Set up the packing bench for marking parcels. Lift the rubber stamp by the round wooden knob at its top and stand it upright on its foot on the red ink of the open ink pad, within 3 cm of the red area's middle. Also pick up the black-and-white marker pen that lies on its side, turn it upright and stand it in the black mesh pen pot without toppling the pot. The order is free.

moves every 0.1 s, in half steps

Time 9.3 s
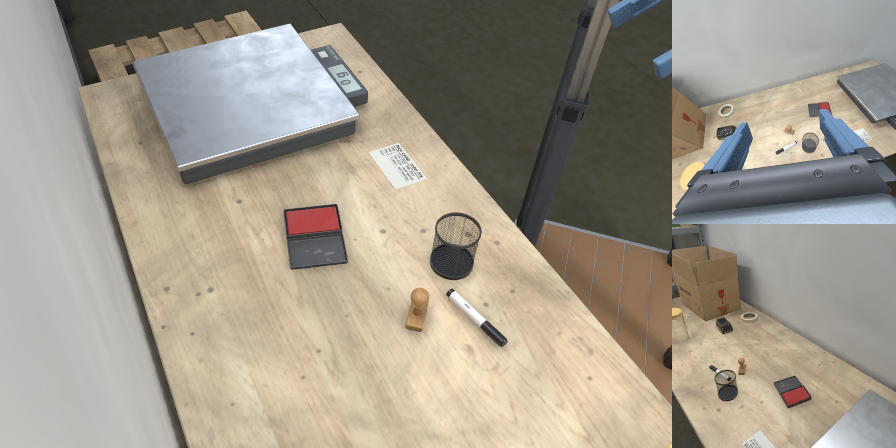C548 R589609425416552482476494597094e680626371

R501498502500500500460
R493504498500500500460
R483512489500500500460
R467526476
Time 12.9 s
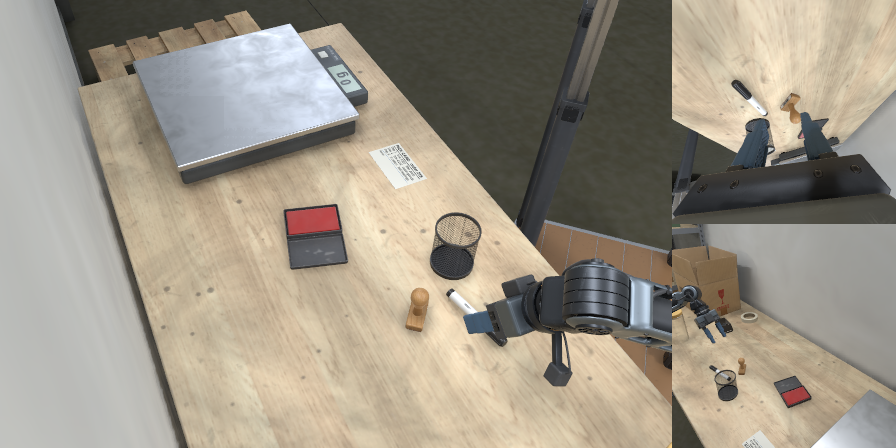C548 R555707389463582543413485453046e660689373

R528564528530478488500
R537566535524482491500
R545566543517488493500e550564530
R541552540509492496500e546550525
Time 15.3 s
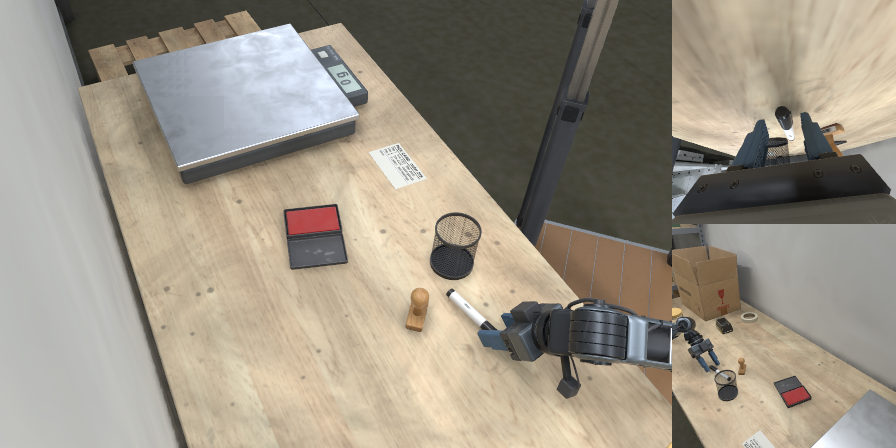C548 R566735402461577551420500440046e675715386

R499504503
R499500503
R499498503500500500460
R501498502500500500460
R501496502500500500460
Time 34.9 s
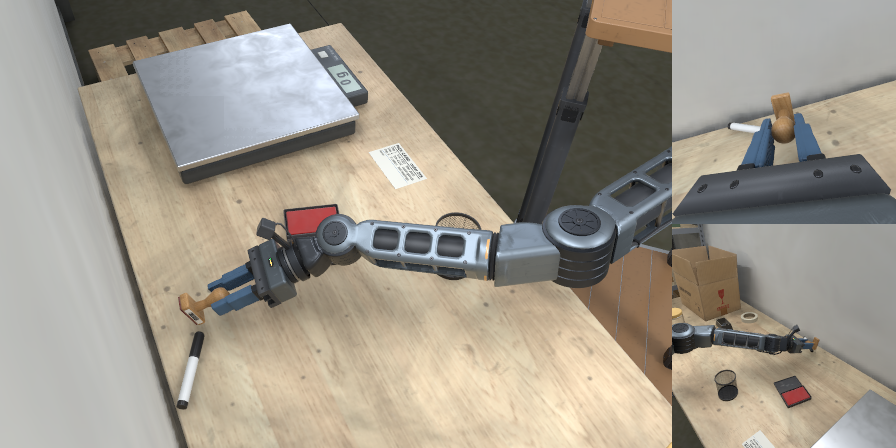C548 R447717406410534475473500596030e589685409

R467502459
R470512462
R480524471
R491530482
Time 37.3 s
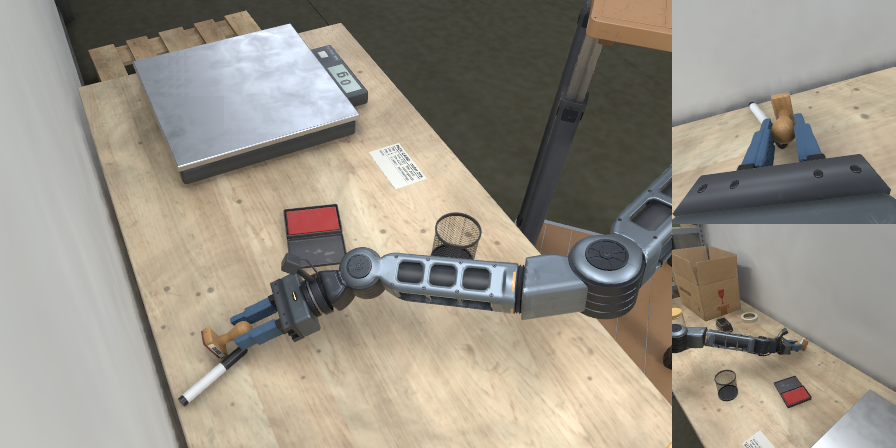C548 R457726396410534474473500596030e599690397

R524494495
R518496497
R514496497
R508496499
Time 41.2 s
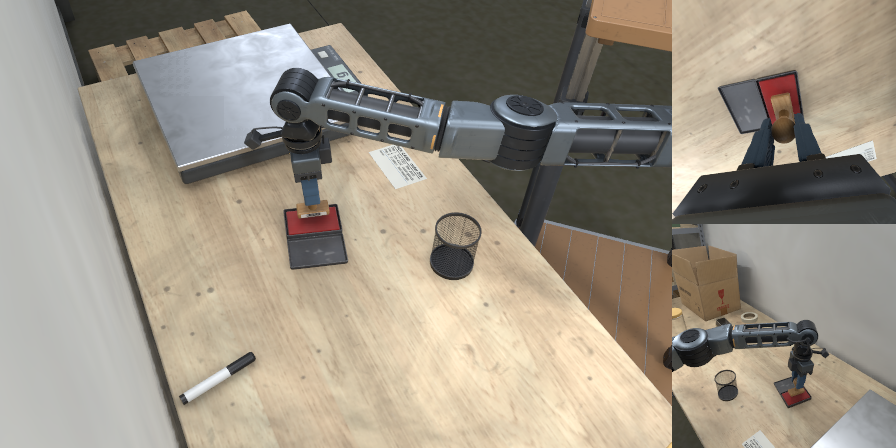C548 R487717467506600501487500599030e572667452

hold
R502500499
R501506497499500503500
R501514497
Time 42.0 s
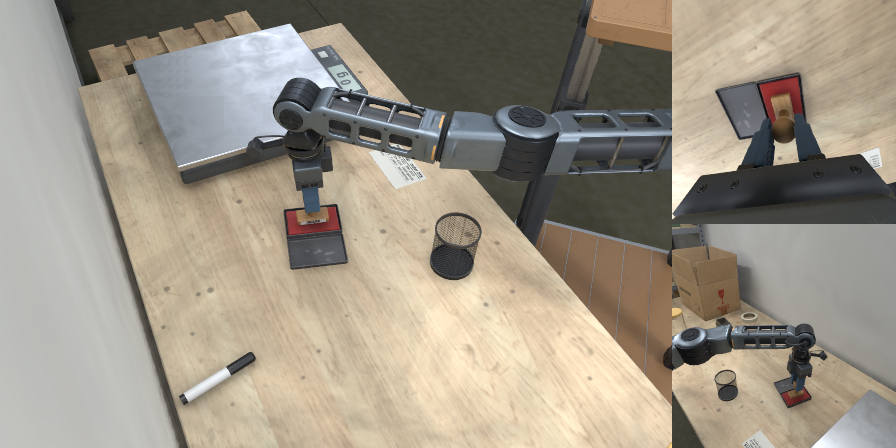C548 R486722466504600501486500599030e572669449

R503498501
hold
hold
hold
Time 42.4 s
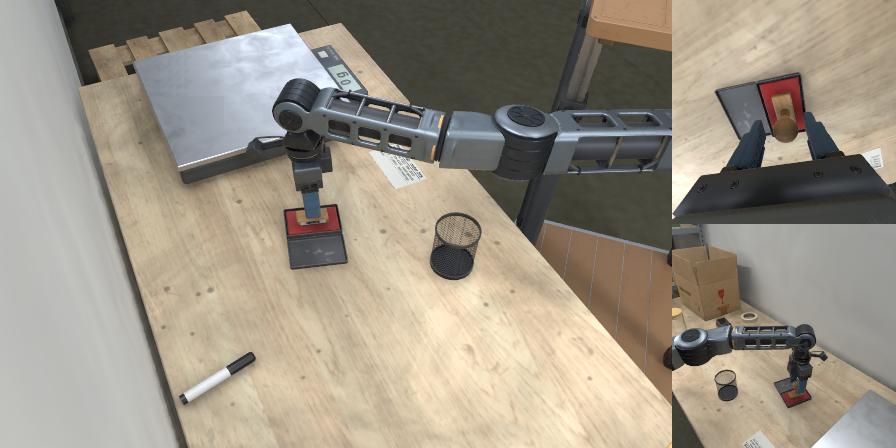C548 R486722466504600501487500599055e572670449

hold
hold
R503486501
R501474497
R497454486499500503500
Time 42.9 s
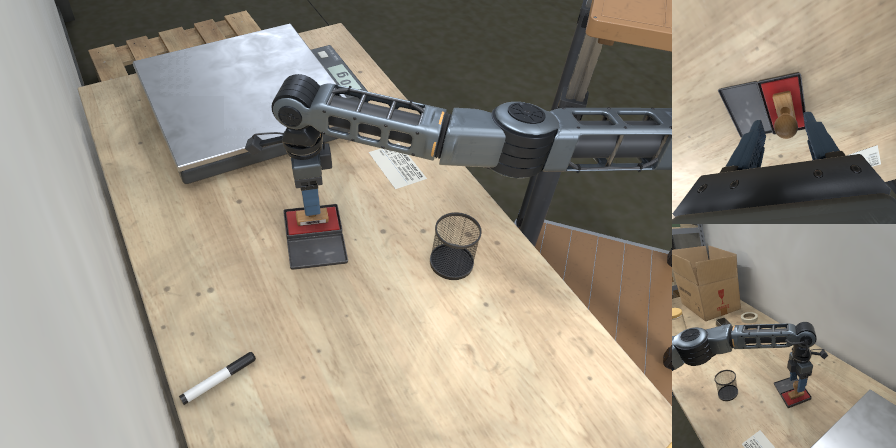C548 R486719466504600501487500599055e572669450

R495438470498498505491e505464502
R487432445495492515500
R481440424490486523500
R479458412487484528500
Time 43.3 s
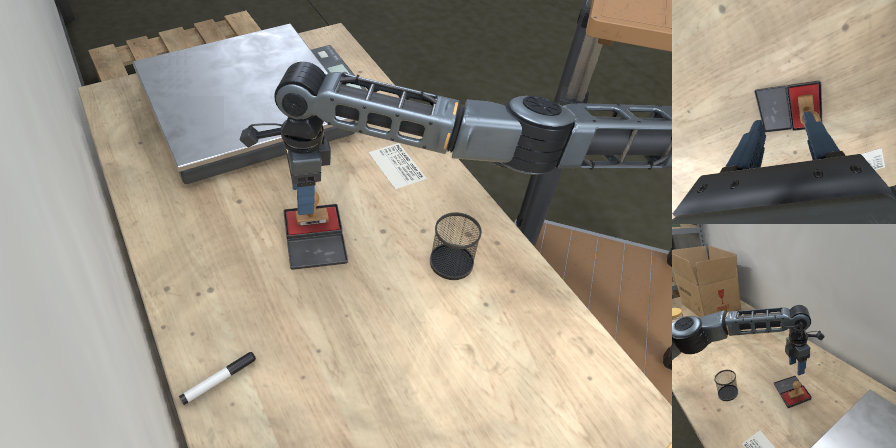C548 R483707453493600495480503598055e575661444

R478468410487484533500
R477480408487482533500e536478417
R477486408487482533500e534484427
R476494411487484533500e530492435
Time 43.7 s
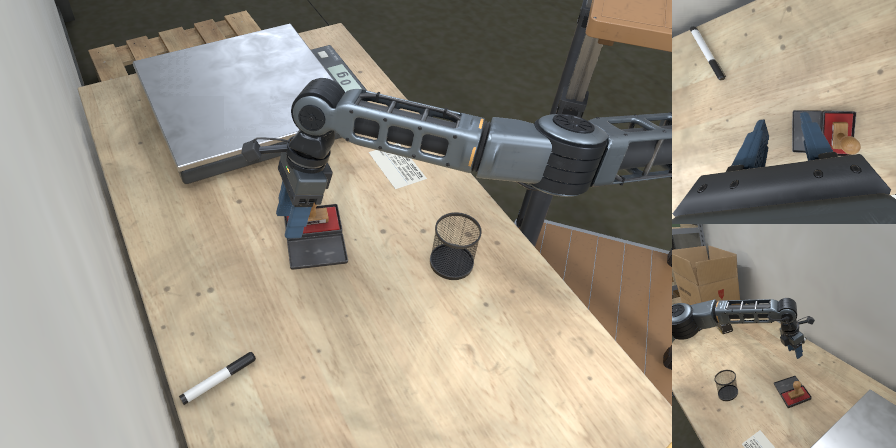C548 R477704434471594484467506594046e581657427

R477500408487484533500e528496440
R475506409486482531500e529498452
R475510409487482533500
R475516413487484533500
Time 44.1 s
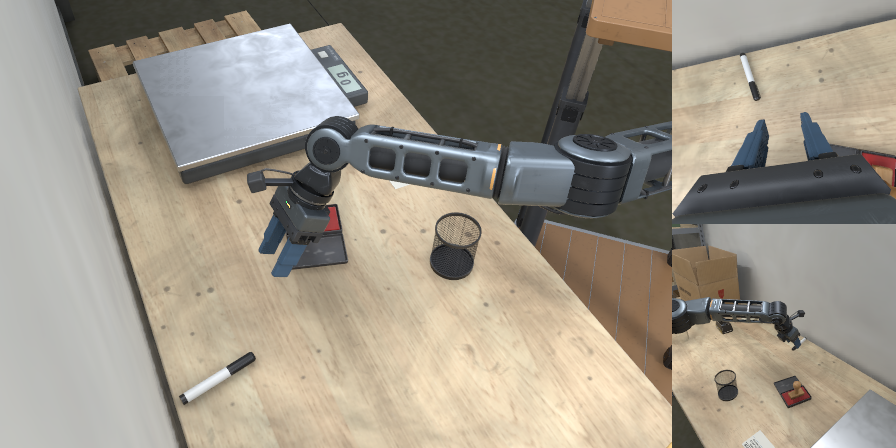C548 R472706414453583471454505589046e587656416

R477522412487484533500
R474530418486482531500
R473536420488482530500e505528485
R474548433490486525500
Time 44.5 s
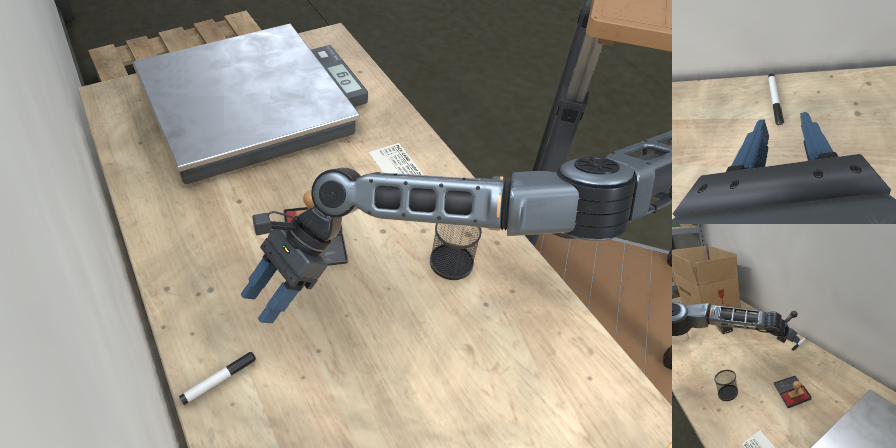C548 R467712399442571460444502583046e590662411

R477554440492490518500
R482546464495496510500
R489530483
R496514495
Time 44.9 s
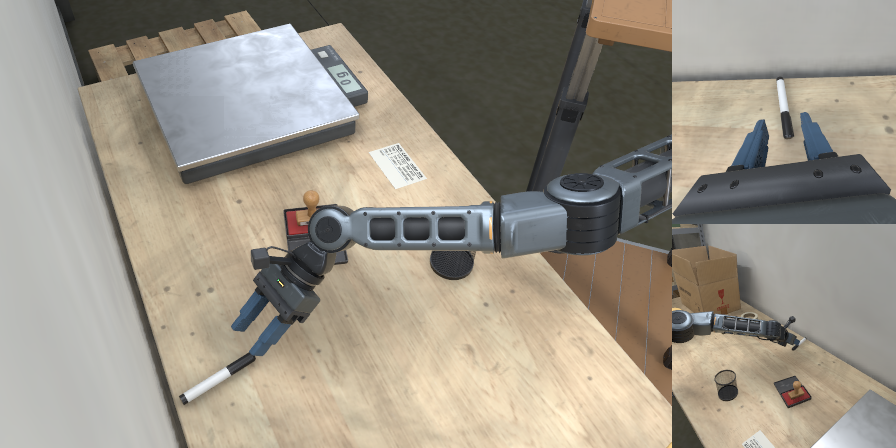C548 R462722390438564455441500581046e588670411

R499506498498498501500
hold
R503500501
hold
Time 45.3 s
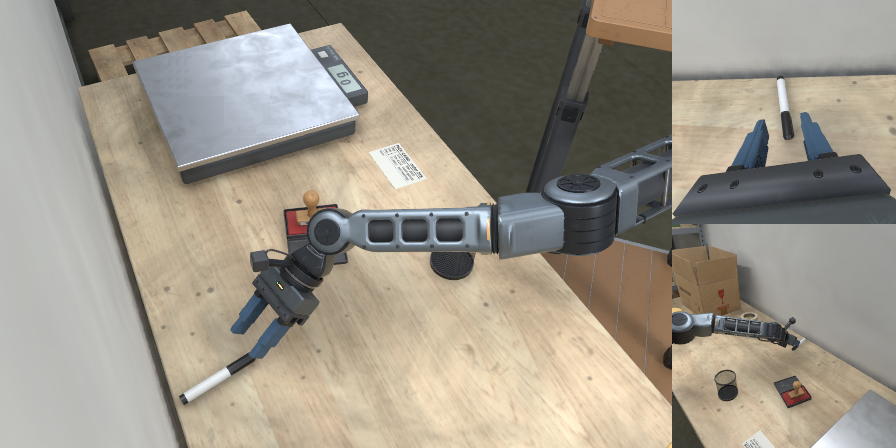C548 R462723390438564454440500580046e587671412

hold
hold
R497504499
R494514496
R489530494
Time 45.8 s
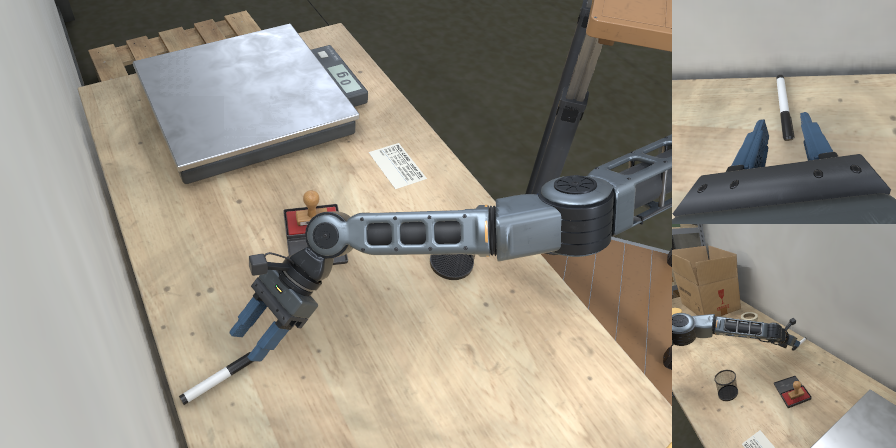C548 R461726389438564454440500580046e586673413

R488536492500500500500
R490534495
R493522494
R497510499
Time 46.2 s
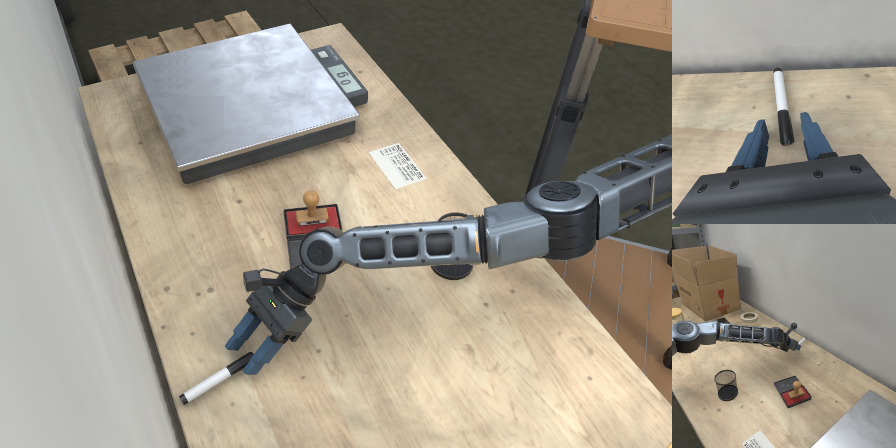C548 R459732388439564454440500580046e584680416

R500502500
R502498499
hold
hold
R503496501500500500467
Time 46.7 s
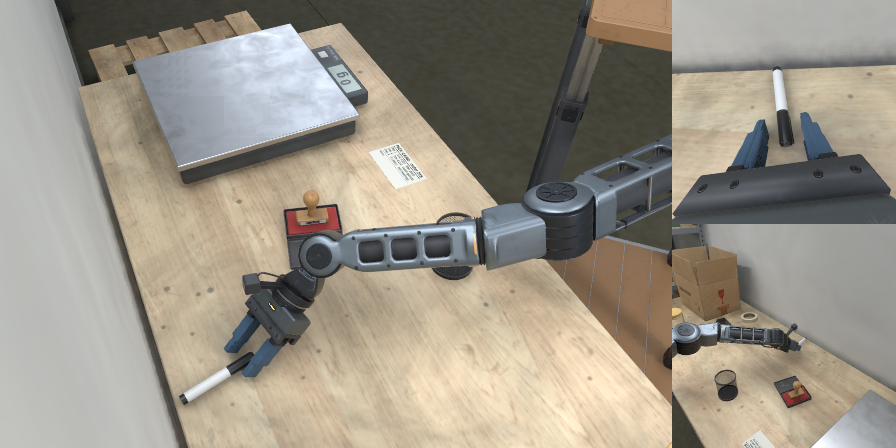C548 R458734387439564454440500580046e583681417

hold
hold
hold
hold
hold
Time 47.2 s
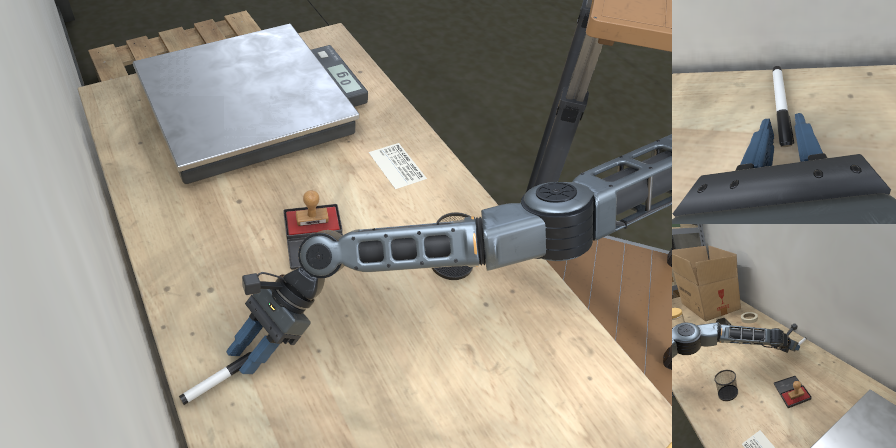C548 R458734387439564454440500580032e583681417

hold
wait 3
R503494501500500500493
R503494501500500500504
hold
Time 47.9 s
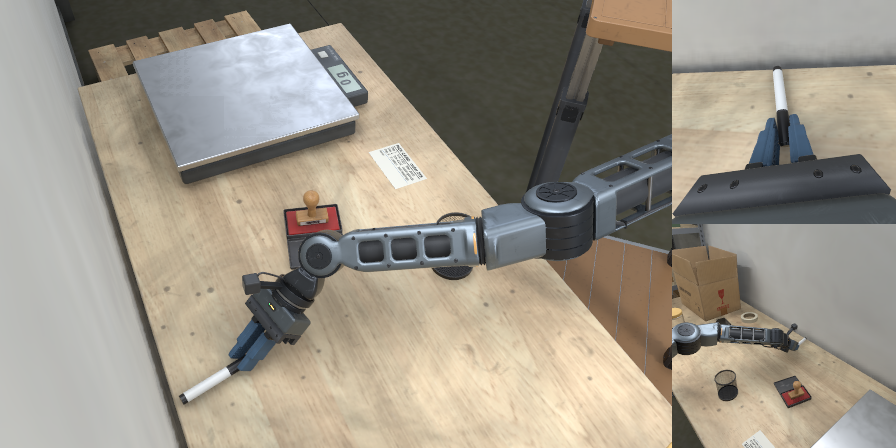C548 R458734387439564454440500580018e583681417

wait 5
R503486501
R503470503500498500500
R510442505505494502500e506462489
R517418511510490505500e514442482
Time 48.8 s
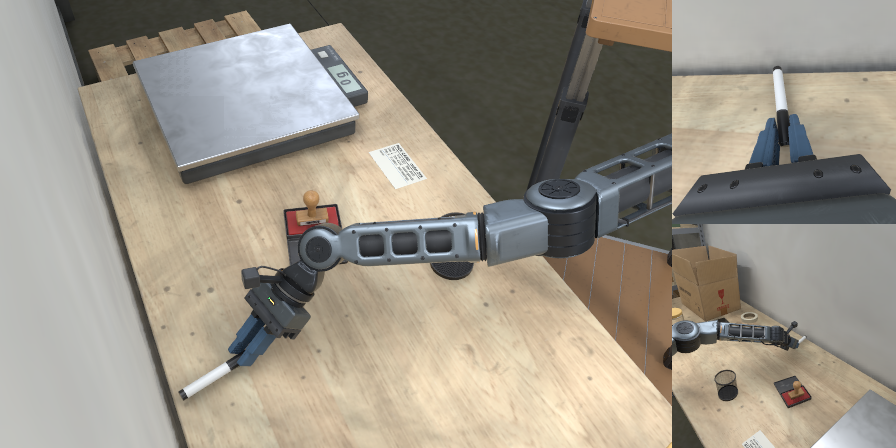C548 R459728388439565454439499579018e584677416

R528412511519482505500
R533422517526476507500
R534436517529472508500
R533446519529472508500
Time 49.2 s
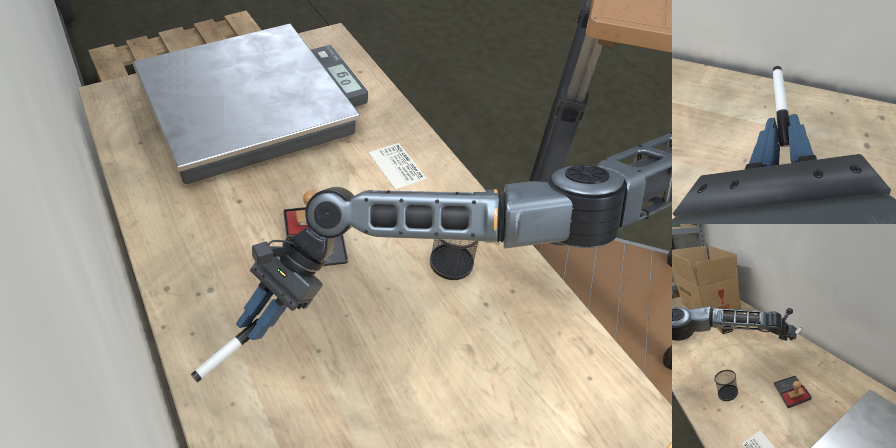C548 R465713391443569456428483567018e588666411

R535452519529472508500
R538454520527472509500
R540458521527474509500e525464477
R543460522529474508500
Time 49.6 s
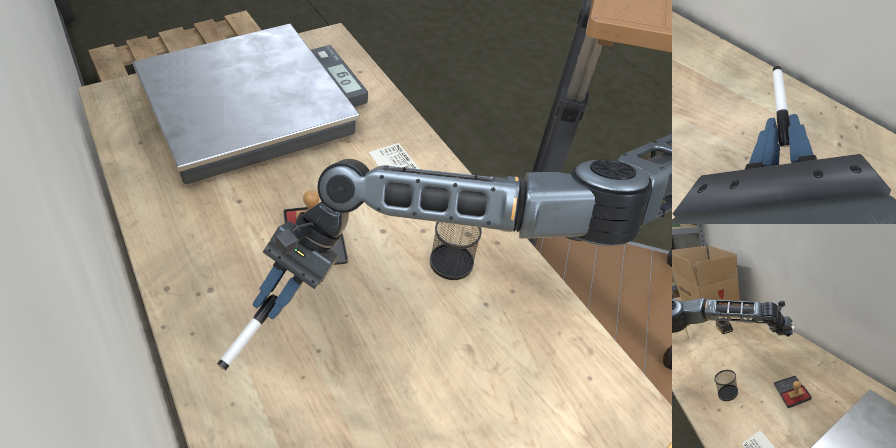C548 R472704394446574460418466547018e593659407

R545462521529472508500
R544464524529472508500
R544466526529472508500
R546466525529474508500
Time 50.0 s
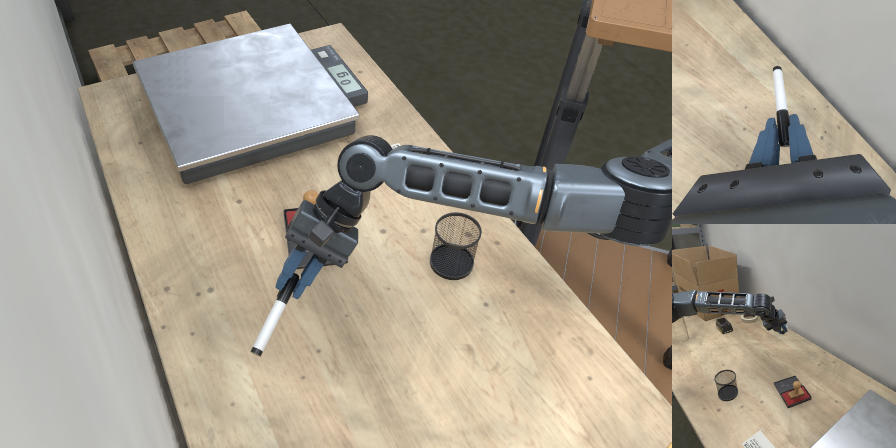C548 R481698399449579466414454521018e600653401

R548468524529474508500
R549470526526472507500
R548472529526472507500e534478478
R548474529529474508500e536478477
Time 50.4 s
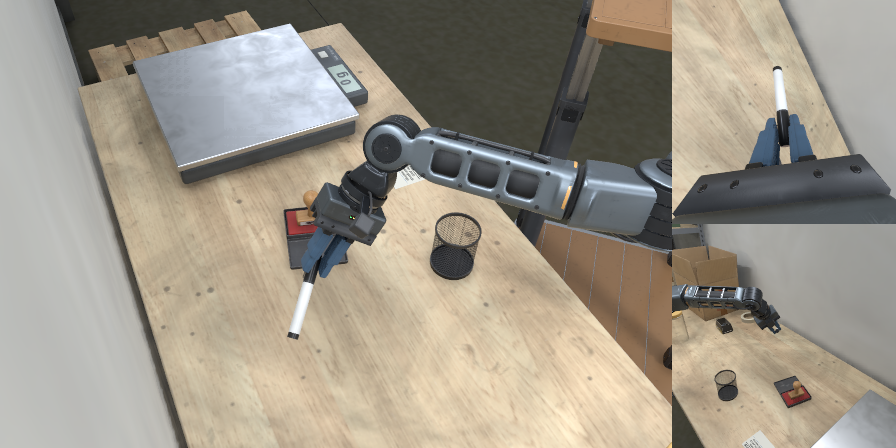C548 R491692404450582472415447494018e607649396

R549476528529474508500
R549476528529472508500
R550478530529472508500
R550480530529474508500e533520468
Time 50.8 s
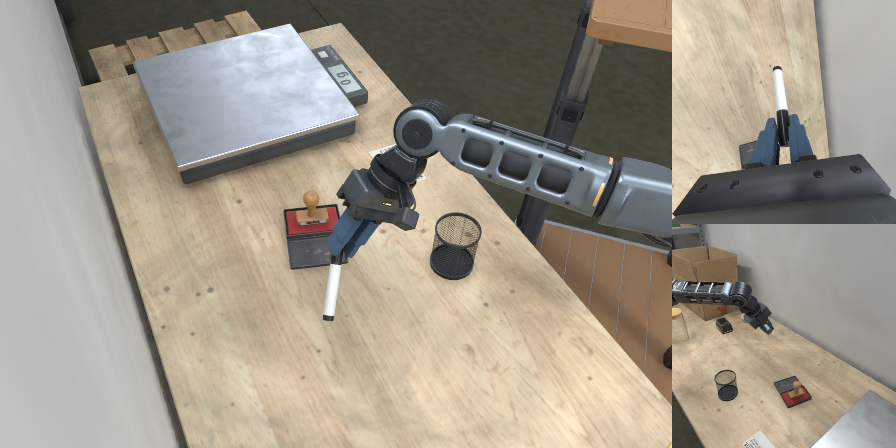C548 R501688410450584480423446467018e615646391

R550480530529474508500e532528466
R549480528529472508500
R550482530527472509500
R551484532527474509500
